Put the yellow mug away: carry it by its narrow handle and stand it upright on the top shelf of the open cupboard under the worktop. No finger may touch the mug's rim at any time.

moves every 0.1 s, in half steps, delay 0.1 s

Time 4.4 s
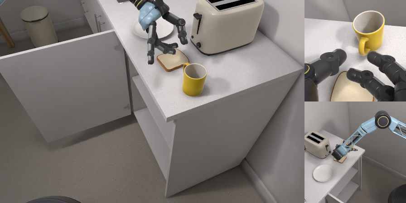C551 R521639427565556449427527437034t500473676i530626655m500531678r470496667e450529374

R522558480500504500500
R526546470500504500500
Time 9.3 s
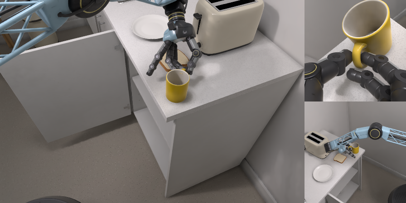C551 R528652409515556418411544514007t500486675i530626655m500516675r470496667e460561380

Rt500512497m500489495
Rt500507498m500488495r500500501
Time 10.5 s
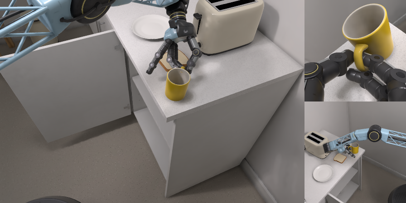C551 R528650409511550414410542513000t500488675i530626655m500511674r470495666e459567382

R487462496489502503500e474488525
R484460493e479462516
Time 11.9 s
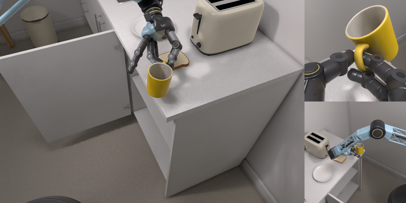C551 R509641405526540412412548496000t500489675i530626655m500511674r470498666e445542387

R401522488498468490500
R404538488499466496500
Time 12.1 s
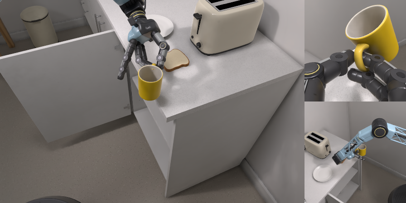C551 R500642403538538415416553486000t500489675i530626655m500511674r470498667e439534388

R414552489499464499500
R425568494499464501500
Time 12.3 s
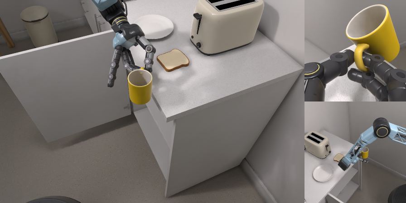C551 R490646402549536421420555476000t500489675i530626655m500511674r470498667e432529390

R438582498499464501500e467520532
R451592502499464501500e474538536
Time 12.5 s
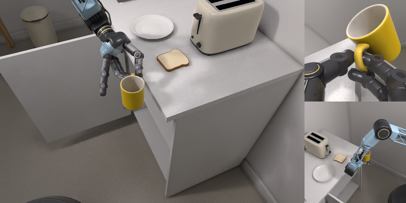C551 R482653401560536428425555465000t500489675i530626655m500511674r470499667e427529393

R462598505500464503500e474552539
R473604508500464503500e475562540
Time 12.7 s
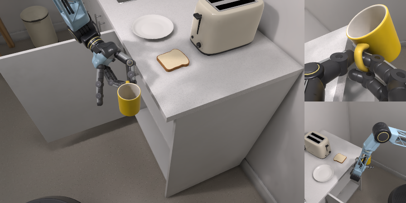C551 R477663401569535437430555455000t500489675i530626655m500511674r470499667e424533397

R485606510501464501500e477572541
R500604514500466500500e482578538
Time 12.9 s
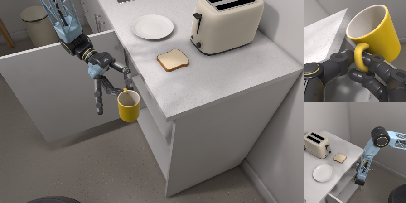C551 R474674402576536446436555446000t500489675i530626655m500511674r470499667e421540401

R513602518499466501500e488582533
R526598525499466501500e495584526
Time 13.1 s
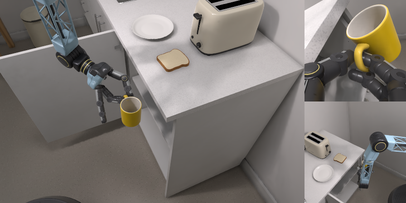C551 R474685404582536456443555439000t500489675i530626655m500511674r470499667e419548405

R540594530501468501500e500582520
R551588533501470501500e507578513
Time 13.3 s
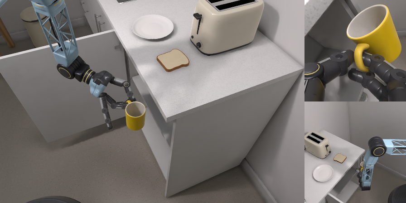C551 R476696407587536466451555432000t500489675i530626655m500511674r470499667e419557408

R560582533500472500500e509576508
R566578536500474500500e513578504
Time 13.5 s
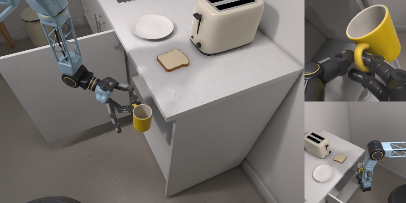C551 R481705410590536475458555428000t500489675i530626655m500511674r470499667e419566410

R569574538500474500500e518572498
R573570537500474500500
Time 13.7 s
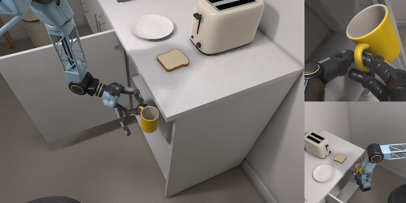C551 R488714414592536483464555424000t500489675i530626655m500511674r470499667e420575410

R574570535500474500500
R571568536500474500500
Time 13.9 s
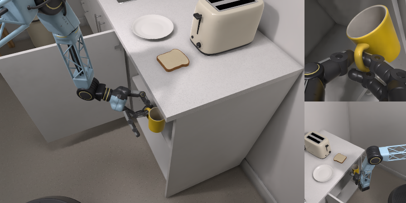C551 R493720417593536489469555422000t500489675i530626655m500511675r470499667e422583410

R570564534500476500500e522570485
R566556530500478500500e525566483
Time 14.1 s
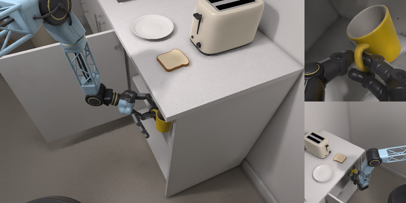C551 R503730422593536499478555419000t500489675i530626655m500511674r470499667e424591409

R557546524500482500500e522554483
R547536520500484500500e518544484
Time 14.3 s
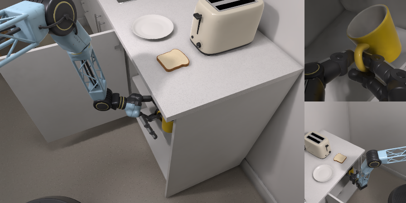C551 R509736425593536506484555418000t500489675i530626655m500511675r470499667e426598407

R537526516500488500500
R524516509500492500500
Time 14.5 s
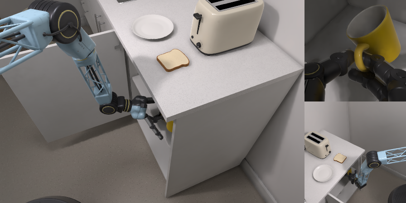C551 R514741428593536511488555417000t500489675i530626655m500511674r470499667e428603406

R511504505
R504498501
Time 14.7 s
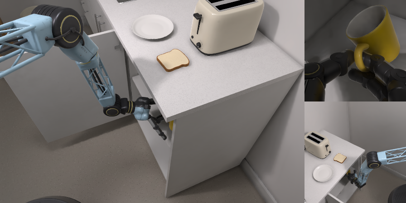C551 R517743429592537513490555417000t500489675i530626655m500511675r470499667e429606405

hold
hold
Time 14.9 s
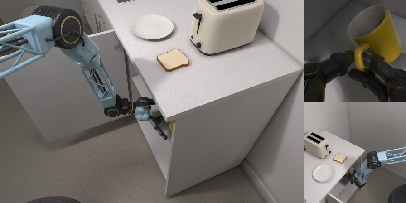C551 R517743429592537514491555417000t500489675i530626655m500511675r470499667e429606404

hold
hold
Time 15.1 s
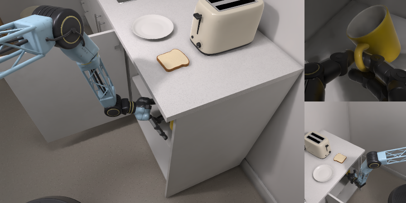C551 R517743429592537514491555417000t500489675i530626655m500511675r470499667e429606404

R500496500
hold
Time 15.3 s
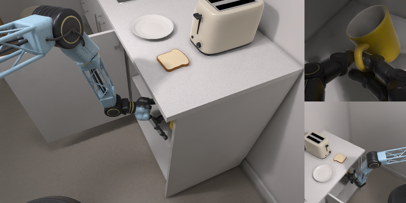C551 R517743429592537514491555417000t500489675i530626655m500511675r470499667e429606404

hold
hold
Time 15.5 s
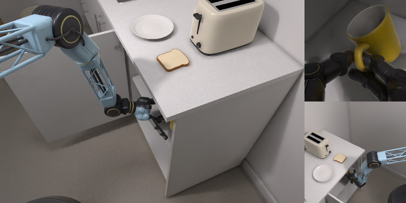C551 R517743429592537514491555417000t500489675i530626655m500511675r470499667e429605404

R500500500500500497500
R500504500501500496500
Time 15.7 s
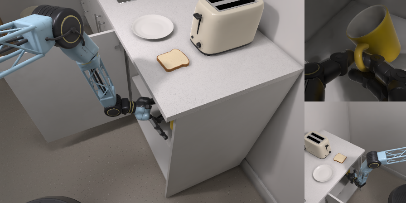C551 R517743429592537514491555417000t500489675i530626655m500511675r470499667e429605404

R499508499503500494500
R499510499501500493500
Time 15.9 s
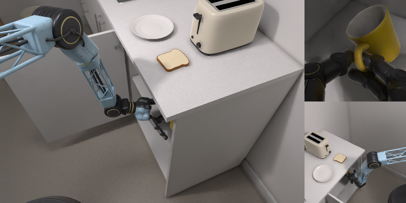C551 R517743429592535514491556417000t500489675i530626655m500511675r470499667e429607404

R500510500501500493500
R500512500
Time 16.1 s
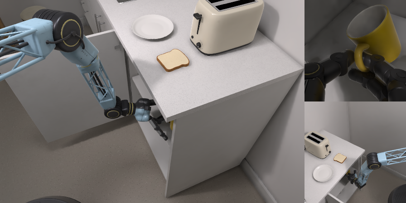C551 R517744429593533515493557418000t500489675i530626655m500511675r470499667e428609404

R500510500
R497508500
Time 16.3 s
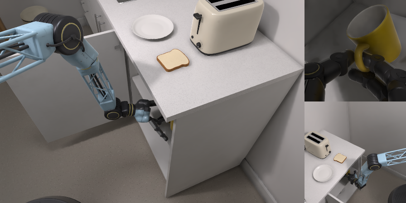C551 R518746429594532515493557418000t500489675i530626655m500511675r470499667e428612404

R497508500
R500508500
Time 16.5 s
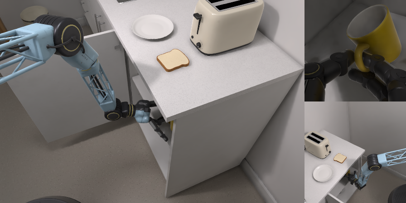C551 R518747429594532515493557418000t500489675i530626655m500511675r470499667e428613404

R500506500
R500506500
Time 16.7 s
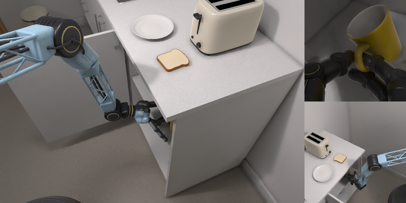C551 R517748429594532515493557418000t500489675i530626655m500511675r470499667e427614403

R500506500
R500506500
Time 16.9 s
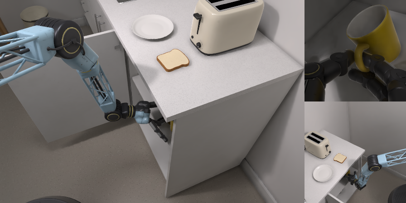C551 R517749429594532515493557418000t500489675i530626655m500511674r470499667e427615403

R500506500
R500496500
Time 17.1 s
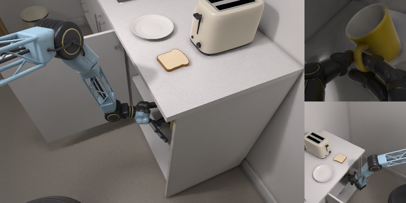C551 R518749429594532515493557418000t500489675i530626655m500510674r470499667e427616403

hold
R500496500
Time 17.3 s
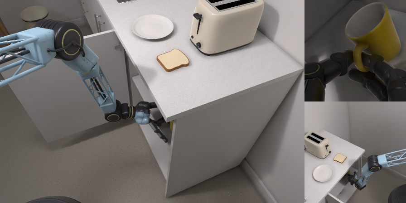C551 R517749429594532515493557418000t500489675i530626655m500510674r470499667e427616403

hold
hold
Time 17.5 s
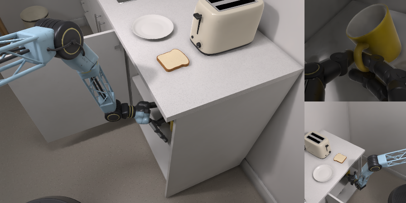C551 R518749429594532515493557418000t500489675i530626655m500510674r470499667e427615403

hold
R500500500
hold
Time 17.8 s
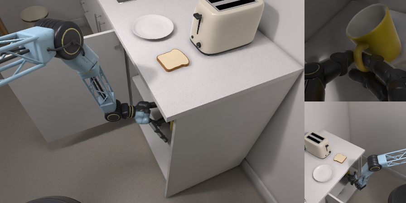C551 R518749429594532515493557418000t500489675i530626655m500510674r470499668e427615403

hold
R499500499
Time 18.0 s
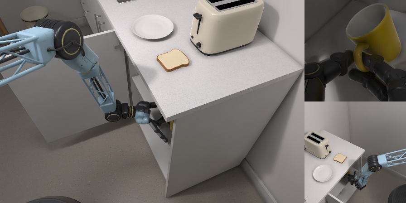C551 R518749429594532515493557418000t500489675i530626655m500510674r470499668e427616403

hold
hold
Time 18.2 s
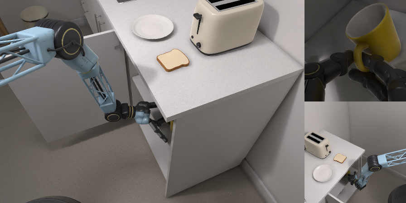C551 R517749429594532515493557418000t500489675i530626655m500510674r470499667e427616403

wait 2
Rt500488500m500509501r500489492
Rm500508500
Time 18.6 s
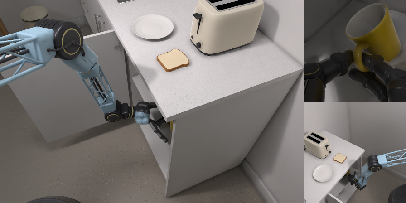C551 R517749429594532515493557418000t500489675i530626655m500510674r470499667e427616403

Rt500487500
R500502500t500485501m500507501
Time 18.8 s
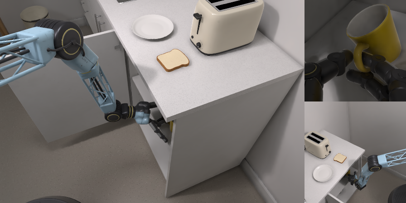C551 R517749429594532515493557418010t500482675i530626655m500515674r470493663e427616403

Rt500484501m500501502r500498499
R500500500t500484501m500497502
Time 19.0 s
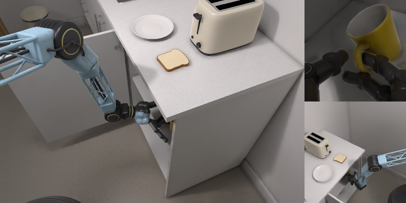C551 R517749429594532515494557418020t500475675i530626655m500518674r470489660e427616403

Rt500485500
Rm500498502
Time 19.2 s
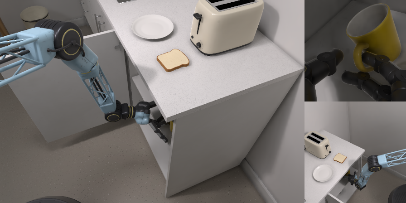C551 R517750429594532515494557418030t500466676i530626655m500519676r470488660e427616403

hold
hold
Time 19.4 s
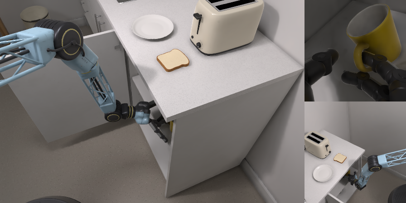C551 R517749429594532515494557418035t500459676i530626655m500516676r470488660e427616403

hold
R494500492t500499500
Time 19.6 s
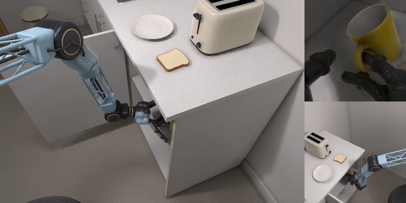C551 R517749429594532515494557418038t500456676i530626655m500517678r470488659e427616403

R487500485
R480500478
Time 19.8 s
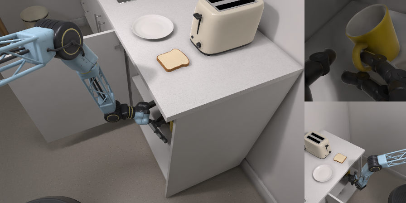C551 R517750428594532515493557418038t500456676i530626655m500517678r470488659e427616403

R473498476
R459496480
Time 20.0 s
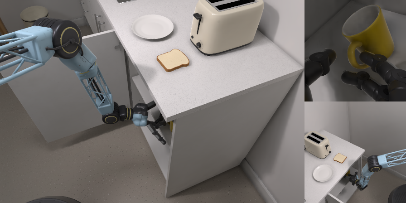C551 R514750426594532515494557418038t500456676i530626655m500517678r470488659e426615404

R445490488e480482514
R431482505e473474519
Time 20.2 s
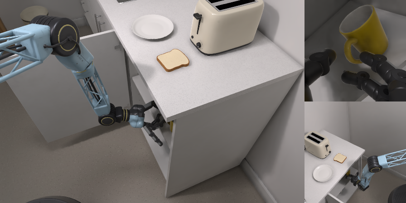C551 R509749424594532515494557418038t500456676i530626655m500517678r470488659e424614405

R424472521e462466525
R423462531e458460526
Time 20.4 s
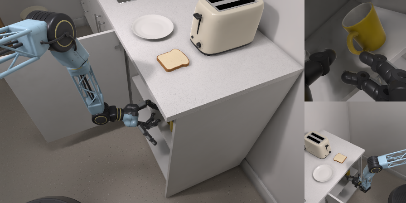C551 R502747425594532515494557418038t500456676i530626655m500517678r470488659e422611407

R426456537e459454525
R434454534e466450520
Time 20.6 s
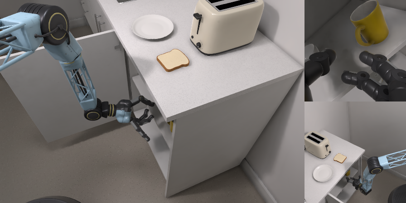C551 R494742428594532515494557418038t500456676i530626655m500517678r470488659e417607410

R441456529
R455458523501500499500
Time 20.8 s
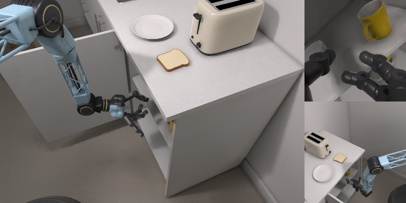C551 R487738432594532515494557418038t500456676i530626655m500517678r470488659e413602412

R465468519
R482482510
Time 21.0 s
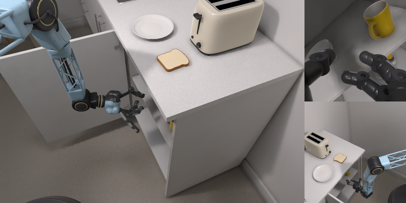C551 R482733434594532515494557418038t500456676i530626655m500517678r470488659e410597414

hold
hold
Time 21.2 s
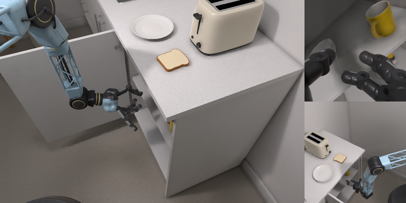C551 R481732435594532515494557418038t500456676i530626655m500517678r470488659e409595415

hold
hold
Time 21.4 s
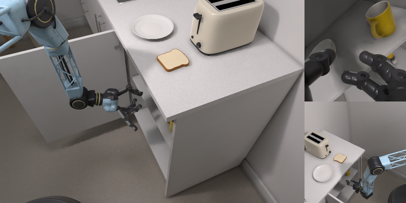C551 R481732435594532515494557418038t500456676i530626655m500517678r470488659e409595415

hold
hold
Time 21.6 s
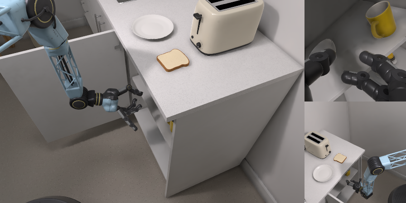C551 R481732435594531515494557418038t500456676i530626655m500517678r470488659e409595415

hold
hold
